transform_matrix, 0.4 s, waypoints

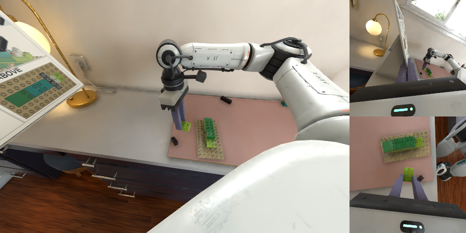R 403 -222 77, -14 -10 -99, -60 80 0, 31. L 317 329 385, 66 -72 -22, -56 -66 50, 3. Base. Camera 140 -41 437, 61 -36 -71, -50 -86 0
right matrix: -0.789 -0.599 -0.135 0.403 -0.590 0.801 -0.102 -0.222 0.169 -0.001 -0.986 0.077; gripper: 0.031
left matrix: 0.510 -0.557 0.656 0.317 0.205 -0.661 -0.721 0.329 0.835 0.503 -0.223 0.385; gripper: 0.003
base: 0.000 0.000 0.000

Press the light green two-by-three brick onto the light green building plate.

right matrix: -0.917 -0.364 -0.162 0.377 -0.359 0.931 -0.057 -0.236 0.171 0.006 -0.985 0.105; gripper: 0.000
left matrix: 0.502 -0.561 0.658 0.317 0.214 -0.657 -0.723 0.329 0.838 0.504 -0.210 0.386; gripper: 0.000
base: 0.000 0.000 0.001
